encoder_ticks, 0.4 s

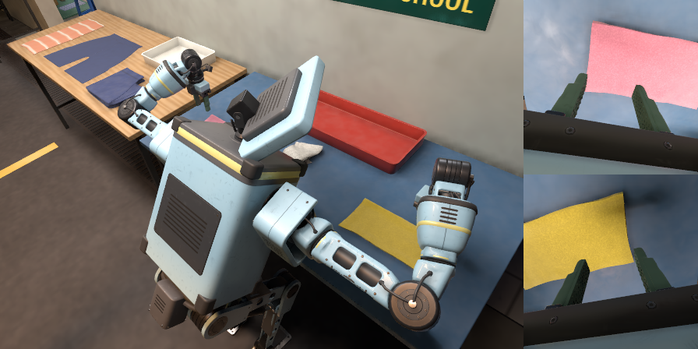R joints 141 97 -77 118 101 -115 25, 342 -507 121, 0 -2 -100, -3 -100 2, 60. L joints 143 97 -80 117 -79 115 -160, 344 510 119, -1 0 -100, -4 -100 0, 60. Torso joints 257. Base. Camera -331 -651 945, 45 56 -70, 70 -70 -11
3648,3154,1168,3391,3195,743,2327,60,3673,3150,1137,3375,1150,3357,227,60,257,0,0,2048

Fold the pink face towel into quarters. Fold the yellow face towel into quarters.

3601,3190,1129,3411,3155,821,2288,60,3624,3190,1100,3391,1108,3280,194,60,257,0,0,2048
